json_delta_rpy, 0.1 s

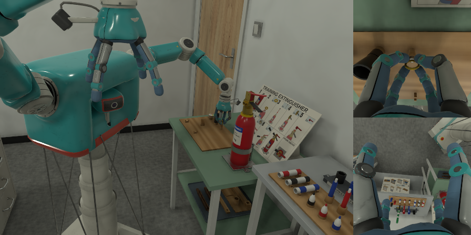R 421 -370 538, 0 0 -100, 0 100 0, 126, tips 0 -73 123, 72 0 123, 0 72 123, -72 0 123. L 424 572 59, -1 1 -100, 100 -9 -1, 16, tips 0 14 123, 16 0 123, 0 -15 123, -16 0 123. Base. Camera 682 -753 683, -34 84 -42, 92 39 4

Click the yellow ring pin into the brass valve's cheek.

{"left": {"grip": 0.05, "thumb": {"thumb_x": 0.0, "thumb_y": -1.2, "thumb_z": 0.0}, "index": {"index_x": -1.2, "index_y": 0.0, "index_z": 0.0}, "middle": {"middle_x": 0.0, "middle_y": 1.2, "middle_z": 0.0}, "ring": {"ring_x": 1.1, "ring_y": 0.0, "ring_z": 0.0}}}
